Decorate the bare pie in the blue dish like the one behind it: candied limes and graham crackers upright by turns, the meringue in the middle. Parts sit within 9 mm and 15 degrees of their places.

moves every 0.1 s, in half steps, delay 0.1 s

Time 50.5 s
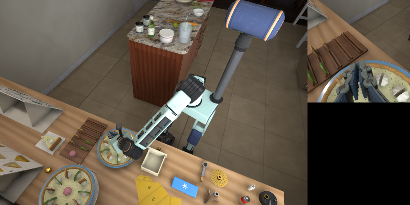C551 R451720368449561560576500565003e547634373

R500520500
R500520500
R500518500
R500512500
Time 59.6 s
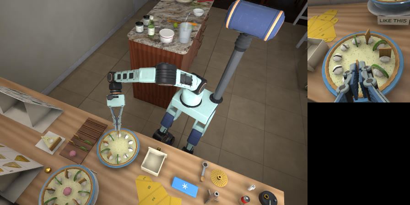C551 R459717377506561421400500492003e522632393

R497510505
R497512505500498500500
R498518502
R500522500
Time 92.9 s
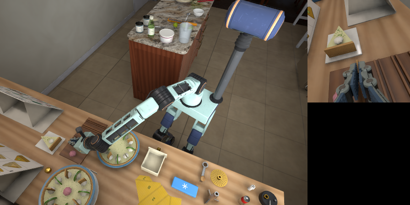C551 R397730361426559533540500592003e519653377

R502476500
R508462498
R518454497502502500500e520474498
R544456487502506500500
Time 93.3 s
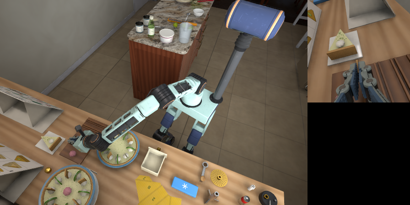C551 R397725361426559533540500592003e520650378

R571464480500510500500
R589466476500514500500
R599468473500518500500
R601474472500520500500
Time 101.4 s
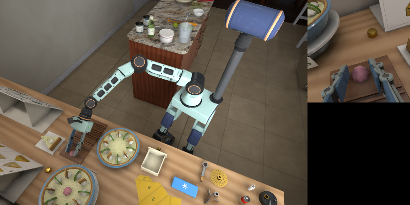C551 R398735350465559427410500543039e488668454

hold
hold
R500498502500500500494
hold
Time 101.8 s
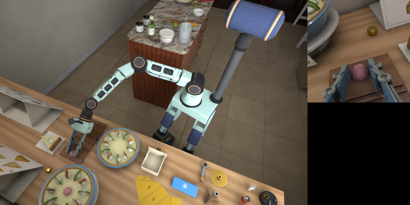C551 R399736350465559427410500543038e488669454

hold
hold
R500490500
R500478500
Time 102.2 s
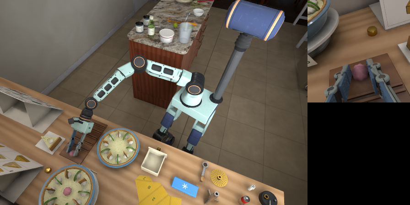C551 R399735350465559427410500543034e488668455

R504464499
R513454502500498500500
R538454505500492500500e515468526
R565458508500484500500e521470545
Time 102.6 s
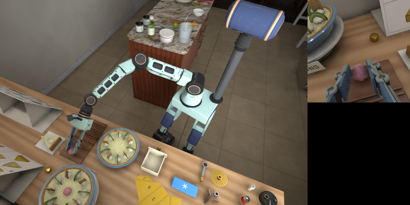C551 R401727350466559427409500542034e489663455

R584462510500480500500e524472552
R592464511500476500500e527476554
R598468511500474500500e527482554
R598470511500472500500e526486550
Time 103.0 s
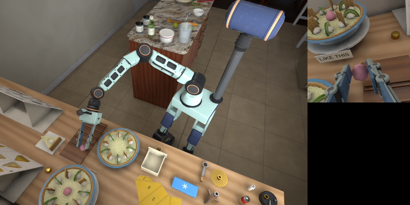C551 R419719352477559423404500528034e495656466

R598476511500472500500e523492546
R600478511500474498500e523494544
R602484511500474498500
R600492511500472498500
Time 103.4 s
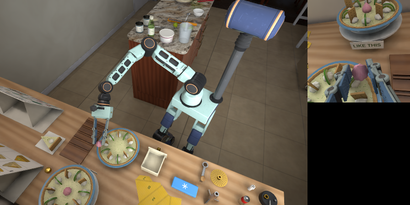C551 R441713355492559420400499510034e501653476

R591506509500476498500
R577520507500480498500
R550532505500486498500
R523540502500492500500e492532512
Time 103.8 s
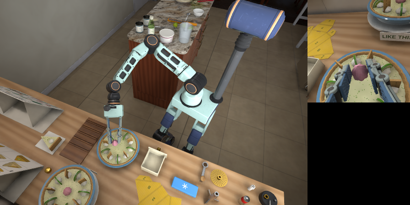C551 R459716357505559420400500494034e505653483

R508534500e491528506
R502522500e494516501
R500510500e496506499
Re500500502
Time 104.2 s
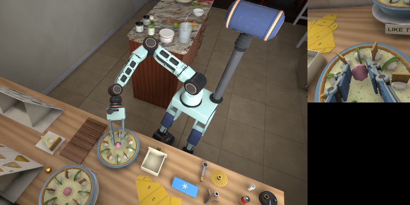C551 R461722357507559420400500492034e503658485

hold
hold
R498502500
R496506503
R496510503
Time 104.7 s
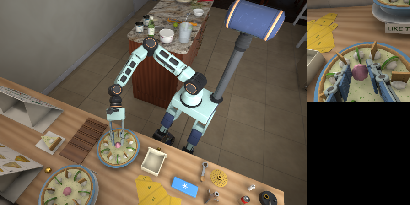C551 R461723357507559420400500492034e503658485

R496512503
R498516502
R498520500
R500520500
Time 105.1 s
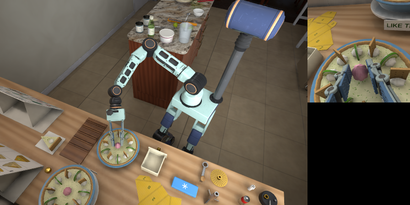C551 R460726358507559420400500491034e502660485

R500518500
R500510500
R500504500
hold
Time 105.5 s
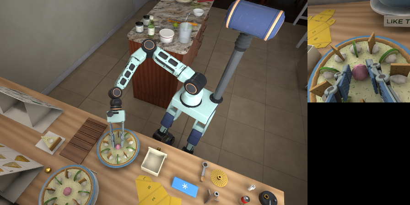C551 R460729358507559420400500492034e501662485

R500504500
hold
hold
R500500500
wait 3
R500500500500500500507
hold
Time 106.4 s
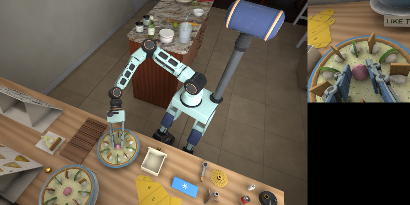C551 R460729358507559420400500492034e502662485

hold
hold
R500496500
R500488500
R500476500
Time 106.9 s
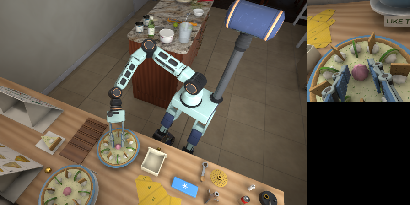C551 R460728358507559420400500492041e502662485

R500460500
R505446503
R516436511
R531428521500500500540e538462525
